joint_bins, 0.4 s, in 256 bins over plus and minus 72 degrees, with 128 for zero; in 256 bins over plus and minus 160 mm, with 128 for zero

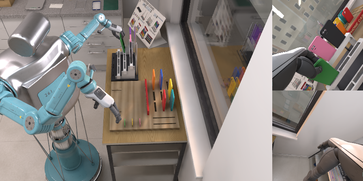R joints 96 6 -42 76 42 -115 44, 538 -73 607, 0 0 -100, 100 0 0, 96, tips 15 -12 123, 21 106 124, 4 106 125. L joints -35 27 96 81 71 -75 -60, 9 750 250, 9 22 -97, -89 -41 -18, 0, tips 17 -44 121, 21 -57 122, 4 -55 124. Torso joints 460. Base. Camera 989 -552 1466, -36 56 -75, 84 54 0

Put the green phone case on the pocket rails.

128 128 128 128 128 128 128 255 128 128 128 128 128 128 128 128 128 126 136 125 119 126 125 133 0 128 128 128 128 128 128 128 128 128 128 128 128 128
